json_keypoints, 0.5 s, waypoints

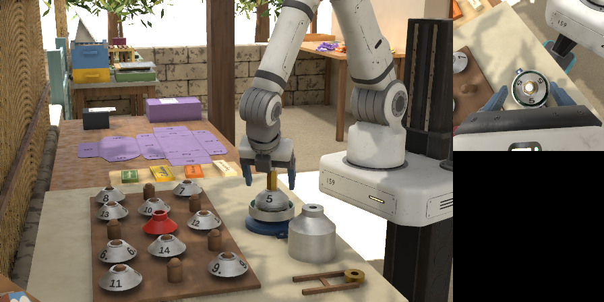R 396 -3 98, -37 -32 -87, -65 76 0, 89. Camera 1128 961 511, -52 -81 -27, -84 54 -1
{"arm": {"points": [440.1, 35.8, 202.2, 431.1, -44.3, 98.0, 359.9, 37.9, 97.7]}}

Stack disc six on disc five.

{"arm": {"points": [530.8, 38.6, 235.5, 534.3, -41.5, 131.0, 451.4, 28.8, 130.8]}}
